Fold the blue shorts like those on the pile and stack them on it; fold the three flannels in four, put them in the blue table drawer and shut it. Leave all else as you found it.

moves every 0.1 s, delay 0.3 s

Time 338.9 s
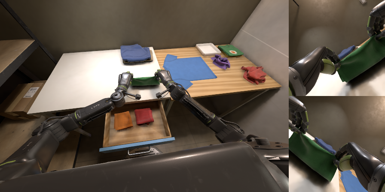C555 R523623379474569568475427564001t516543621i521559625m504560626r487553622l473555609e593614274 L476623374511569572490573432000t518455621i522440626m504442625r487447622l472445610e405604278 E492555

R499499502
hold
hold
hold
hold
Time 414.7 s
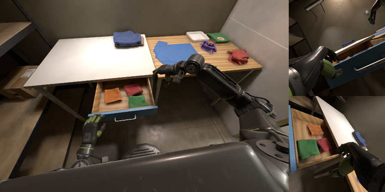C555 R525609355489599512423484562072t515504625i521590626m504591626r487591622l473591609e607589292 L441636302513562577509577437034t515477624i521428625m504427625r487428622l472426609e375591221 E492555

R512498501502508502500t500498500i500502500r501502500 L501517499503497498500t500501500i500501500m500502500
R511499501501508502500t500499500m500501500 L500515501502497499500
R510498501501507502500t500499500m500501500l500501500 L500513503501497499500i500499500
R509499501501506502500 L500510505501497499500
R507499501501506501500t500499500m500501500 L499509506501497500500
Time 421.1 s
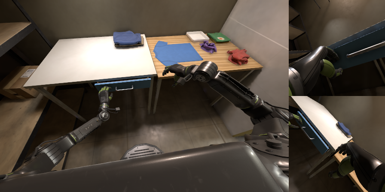C555 R538608357486597522448474581079t515499625i521594626m504594626r488594622l473594607e615587281 L432654370506554584522582446030t515476624i521430625m504430625r487430622l472428609e402615258 E492555

L498501510
L499501509m499496502
L499501506
hold
hold
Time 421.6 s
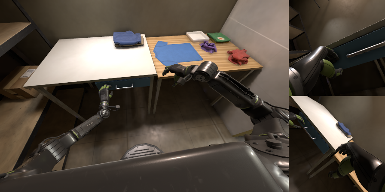C555 R538608357486597522448474581079t515499625i521594626m504594626r488594622l473594607e615587281 L432654375506554584522582446030t515476624i521430625m504431625r487430622l472428609e404615261 E492555

L499501504
L498501505
L498502506
L498502506m500495501
L499501506
L499501507
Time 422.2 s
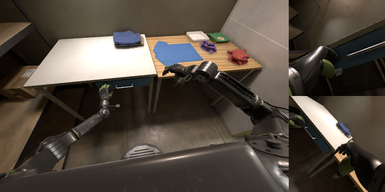C555 R538608357486597522448474581079t515499625i521594626m504594626r488594622l473594607e615587281 L432654376506554584522582446030t515476624i521430625m504431625r487430622l472428609e405615262 E492555

L498501508
L498501508m500494501
L499501507
L499500507m500494502
L499501507
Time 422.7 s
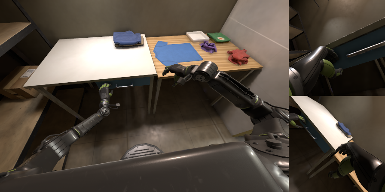C555 R538608357486597522448474581079t515499625i521594626m504594626r488594622l473594607e615587281 L431654378506554584522582446030t515476624i521430625m504431625r487430622l472428609e405615264 E492555

L498501507i500500501
Li500499501
Lm500492503
L499502507m500491503
Li500497501
Ri500501500m500501500r500501500 Li500496501m500490503
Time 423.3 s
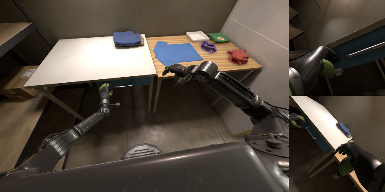C555 R538608357486597522448474581079t515499625i521594626m504594626r488594622l473594607e615587282 L431654379506553585522582447028t515476624i521432625m504433625r487430622l472428609e406615265 E492555

L499502504m500489503e497496504
Rt500499500i500501500r500501500l499503499 L499501500t500501500i501495500m499488503r500499500l500499500
L499500496i501496500
Rt500499500i500502500m500501500r500502500 L499499492t500502500i501496500m500489502r500499500
L499498487i499500500m500491501r500499500
Rt500498500m500502500r500502500l500501499 L499497484499500500500t500502500i499500500m500494500r500498500l500498500
L499497482m500505499
